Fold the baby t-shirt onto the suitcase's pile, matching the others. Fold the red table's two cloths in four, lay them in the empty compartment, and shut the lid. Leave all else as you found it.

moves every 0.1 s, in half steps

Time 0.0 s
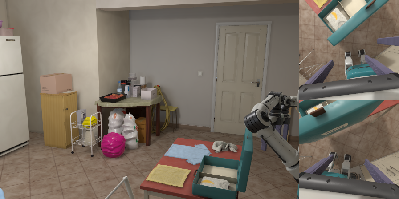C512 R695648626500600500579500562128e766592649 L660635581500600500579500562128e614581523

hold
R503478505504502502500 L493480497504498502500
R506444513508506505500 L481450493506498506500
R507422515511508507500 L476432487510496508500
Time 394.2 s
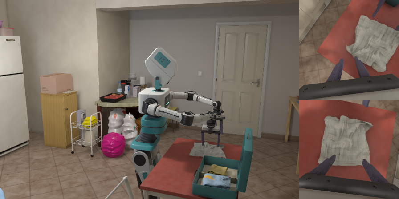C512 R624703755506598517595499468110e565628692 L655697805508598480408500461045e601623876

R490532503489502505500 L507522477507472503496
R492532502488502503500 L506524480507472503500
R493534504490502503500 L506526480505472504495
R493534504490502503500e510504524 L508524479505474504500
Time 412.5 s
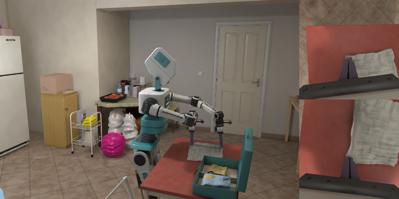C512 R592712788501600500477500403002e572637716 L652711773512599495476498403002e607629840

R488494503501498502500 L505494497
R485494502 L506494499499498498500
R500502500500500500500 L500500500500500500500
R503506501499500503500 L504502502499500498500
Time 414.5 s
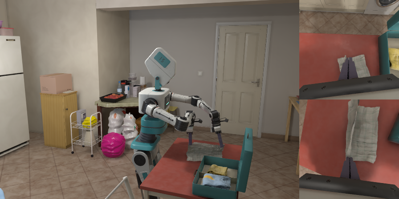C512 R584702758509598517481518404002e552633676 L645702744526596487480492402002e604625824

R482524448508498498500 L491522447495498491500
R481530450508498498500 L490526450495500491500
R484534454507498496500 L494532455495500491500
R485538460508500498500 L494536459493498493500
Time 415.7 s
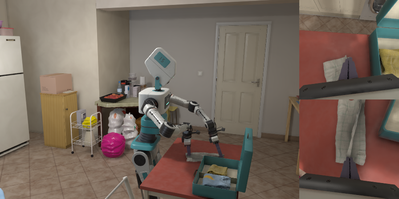C512 R580715741515595527483530406002e528637661 L640715727534592481480487403002e597634810

R494510494 L506510499498498497500
R493518488504498500500 L505520497497498495500
R492522484 L505524497497498495500
R492520484504498500500 L505522497497498495500
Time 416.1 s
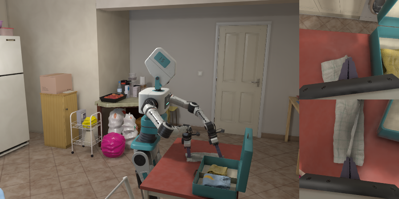C512 R579718738516594529484532406002e525638660 L640718726535591480481486403002e596637809

R494512490 L506514499
hold
hold
hold
R500500500500500500500 L500500500500500500500
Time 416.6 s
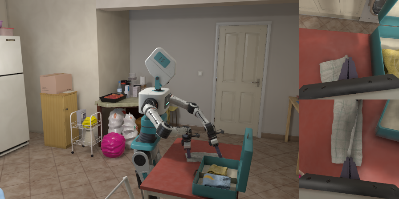C512 R579719737517594530485533407002e523638659 L640720726536591479481485403002e596638809

hold
hold
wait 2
R500500500 L500500500
hold
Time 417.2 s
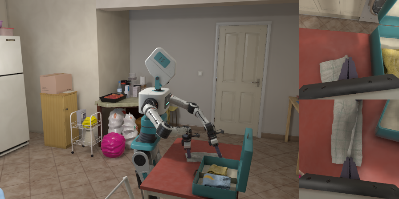C512 R579719737517594530485533407002e523638659 L640720726536591479481485403002e596637809

hold
hold
R496502500500500500510 L503502501500498500510
R494504501500500500516 L504504500500498500516
L503504498
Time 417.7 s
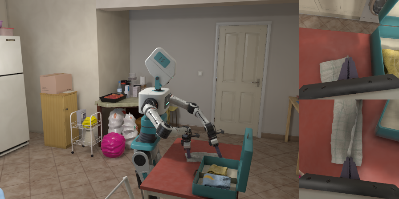C512 R578720737517594530485533407002e523638659 L640720726536591480482486403014e596638809

R496502498501500502517 L501504497499500498516
R499498491500500500500 L496502493500500500500
R499498487 L498498492
R499498487 L498496489
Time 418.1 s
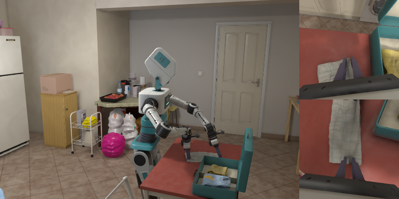C512 R578720735517594530485533407019e522637658 L640720725536591480482486403019e595638808

R500498484 L499496487
R497496480 L498496485
R497494476500500500503 L495496484500500500503
R497494476 L497496483
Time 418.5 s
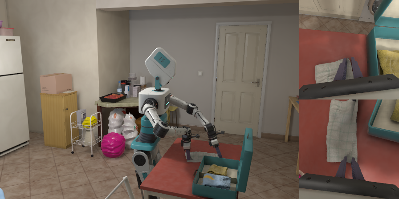C512 R577718731517594530485533407019e518636657 L639719721536591480482486403020e593638804

R497492476 L497492483
R497480472 L496474486
R495464473498500501512 L499454494502500499504
R494454487494496501500 L503446517
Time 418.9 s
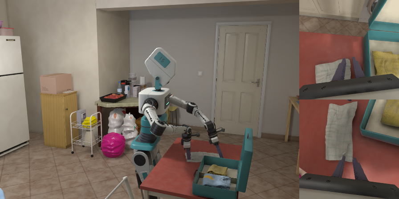C512 R576713725516594529485532406031e513632654 L639712719536591480482486403026e592635802

R497450502489490502509 L508446540504500502504
R499446510485488502500 L510444550507500503500e535462546
R498448513485490502505 L508444551507500503505e532460544
R500454516485488502500 L505448562507500507500e531464554
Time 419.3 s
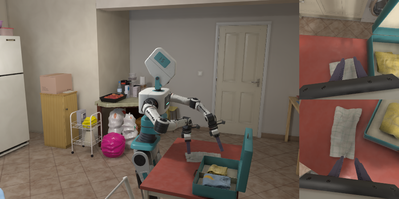C512 R576701727513597520493522403045e519629655 L640700730535592484482490402035e600627812

R505458520485488502505 L503450578510500513505
R509460523486486504500 L503450585511500514500
R509464518486488504500 L501454579511500514500
R505478511492492502500 L500472547
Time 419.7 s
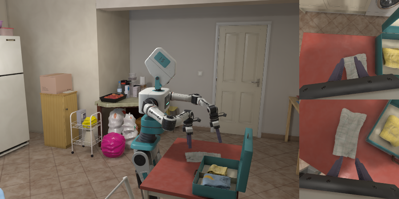C512 R578693732510599511502511401050e531626659 L641689747526596491483495402040e605621826

L499490514502500503500
R499500498500500500500
L500502500
R501502502500502500490 L499500505501500502500
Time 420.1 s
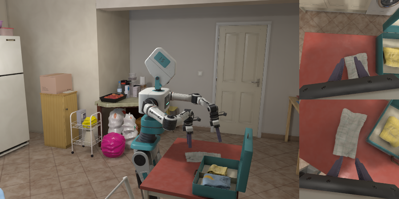C512 R578693731509599511502511401050e532625660 L641689748525596491483495402040e606620827

R503510510500504500500e509500504 L491494531502500503500
R504520518501506502480e517506508 L482488558501502506500
R507522524503508501500e520510514 L479486574502502508500
R507522524502510499490 L479486574503502510500
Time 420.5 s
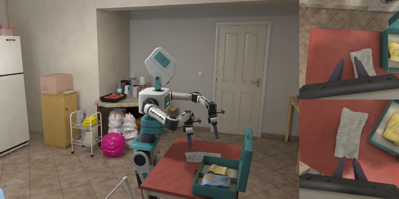C512 R579696735509599511498512401030e536627662 L638687759522597492482496402040e608619838

R506522522500510500500 L478484572505502509500e503486566
R506522522500510500494 L475484571505502509500e501482563
R502524522500508500500 L465492570503502510500
R501528521501508502495 L457498568503502510500
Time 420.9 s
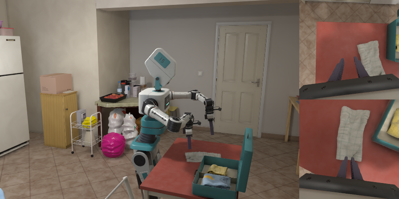C512 R580702740510599511490512401007e540630665 L631684776515599494480497402040e608617852

R500530519503510501500 L453500566505502509500
R498530520503510501493 L453502566504504507500
R501528521500508500500 L452502564504504507500
R500528519500508500500 L456500562504502507500
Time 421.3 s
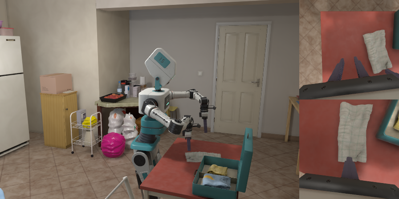C512 R580709745510599511483512402000e543635668 L620684791510599497478499402040e605617866

R499518510 L474500537
L491500512502500503500
hold
hold
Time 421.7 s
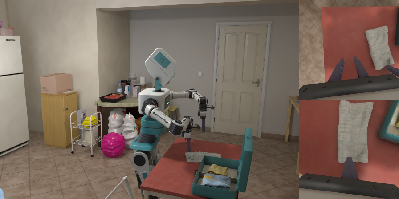C512 R580710745510599511481513403000e544637669 L618684794508600498478499402040e604617871

hold
hold
R499516498497498502500
R499534494493496504500
R498540492493496507500
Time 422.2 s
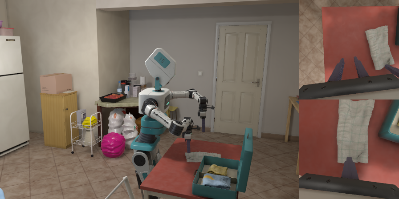C512 R579714745508599509483510402000e545638670 L618684794508600498478499402040e604617870

R497536490494496506500
R495526480495496503500e493500497
R492516467e481492484
R495506468e478490479
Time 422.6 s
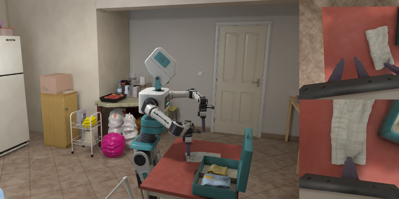C512 R578720741505600505485506401000e543639670 L618684794508600498478499402040e604617870

R494502475
R496500479
R496500479
R496500479
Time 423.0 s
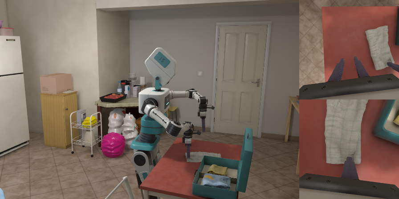C512 R577720735505600505485506401000e539637667 L618684794508600498478499402040e604617870

R496500479
R497500488
hold
hold
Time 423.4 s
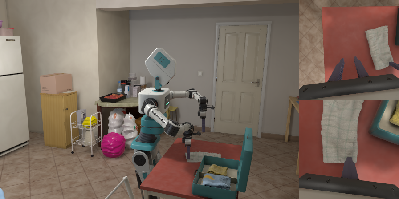C512 R577720733505600505485506401000e537637665 L618684794508600498478499402040e604617870

hold
R500504500
R500506500
R500506500
R500506500
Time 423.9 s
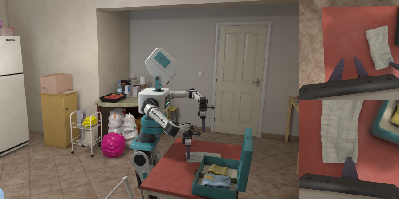C512 R577721733505600505485506401000e537637665 L618684794508600498478499402040e604617870

R500508500
R500508500
R500506500500502500500
R499506498
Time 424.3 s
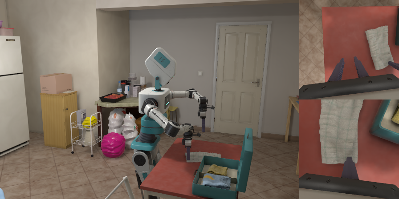C512 R577722732505600505484506401000e537638665 L618684794508600498478499402040e604617870

R499506498
R502506499
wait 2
R500500500
hold
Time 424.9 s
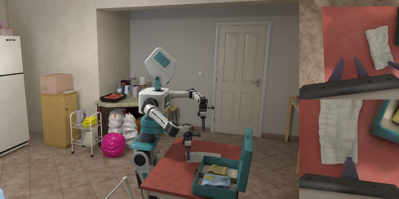C512 R577723732505600505484506401000e537638665 L618684794508600498478499402040e604617870

hold
hold
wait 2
R499480498
R502460499501496497510
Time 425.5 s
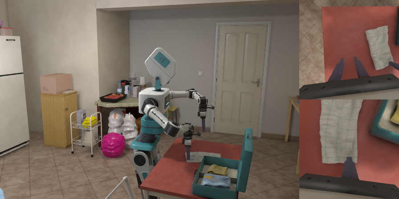C512 R577720732506600505484506401000e537638665 L618684794508600498478499402040e604617870

R507460500499486498509
R513470502498476501516
R516474504498470501500
R518476503497470499514
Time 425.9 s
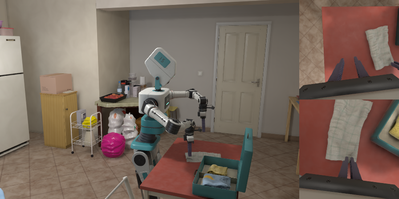C512 R580713733505600505503505400020e538634665 L618684794508600498478499402040e604617870

R516476504497470499500
R516476504497470499508
R515476502497470502500
R517476501497470502508
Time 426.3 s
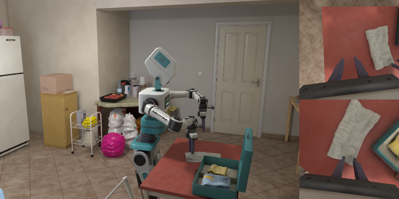C512 R583708733504600504526503403040e542630667 L618684794508600498478500402040e604617870

R518476503497470499500
R516476504497470499505
R516484504498470501500e518480510
R521492504498468501505e514488508
